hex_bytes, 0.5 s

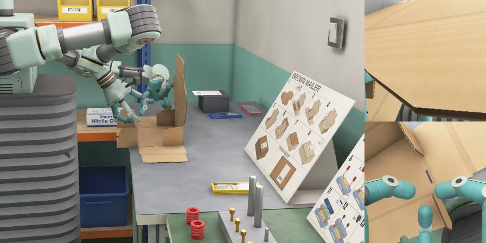R -134 440 1589, 59 80 9, -62 52 -59, 26, tips 0 -21 132, 18 10 132, -18 10 132. L -77 429 1805, 6 21 -98, 35 -92 -18, 32, tips 0 25 132, 21 -11 133, -21 -12 132. Base. Camera 1288, 1 27 96, 100 -2 0

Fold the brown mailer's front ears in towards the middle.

7139828CA80C831803D1A800800800800800800800800800800800800800800800B898008008008047EF801800800800800800800
